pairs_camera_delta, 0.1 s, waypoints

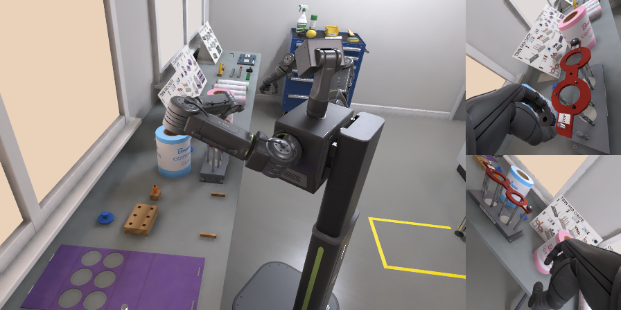R 186 -319 1771, -5 84 54, -100 -1 -8, 20, tips 14 16 91, 14 61 91, 5 36 62, -9 33 56, -18 33 50. L -82 -94 1419, -5 84 55, 62 45 -64, 22, tips 13 -21 104, 20 -56 105, 6 -57 105, -9 -36 47, -18 -35 43. Base. Camera 1735, 5 -84 -55

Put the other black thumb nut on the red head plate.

R: position x=+0 y=+0 z=-1 rotation rx=+0.1 ry=-0.3 rz=-0.3 grip=+1 thumb thumb_x=+0 thumb_y=-1 thumb_z=+0 index index_x=+0 index_y=+0 index_z=+0 middle middle_x=+0 middle_y=+0 middle_z=-1 ring ring_x=+0 ring_y=+1 ring_z=-1 little little_x=+0 little_y=-1 little_z=-1 | L: position x=+1 y=+10 z=+6 rotation rx=-0.1 ry=+0.2 rz=+0.2 grip=-15 thumb thumb_x=+1 thumb_y=-15 thumb_z=-4 index index_x=-1 index_y=+8 index_z=-2 middle middle_x=+0 middle_y=+8 middle_z=-3 ring ring_x=+0 ring_y=+0 ring_z=+0 little little_x=+1 little_y=+1 little_z=+1 | base forward=+0 left=+1 turn_left=+0.0
